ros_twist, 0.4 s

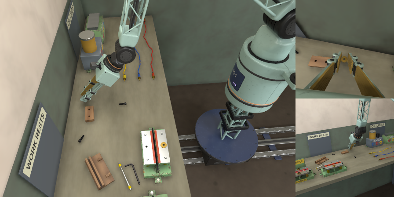R 964 68 49, 66 5 -75, 7 -100 0, 24. Base. Camera 718 784 849, -7 -64 -77, -100 10 0

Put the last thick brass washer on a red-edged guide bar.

twist: {linear: {x: -0.146, y: 0.164, z: 0.101}, angular: {x: 0.03, y: 0.01, z: 0.07}}
gripper: {position: 0.019}
cmd_vel: {linear: {x: 0.000, y: 0.000}, angular: {z: 0.000}}
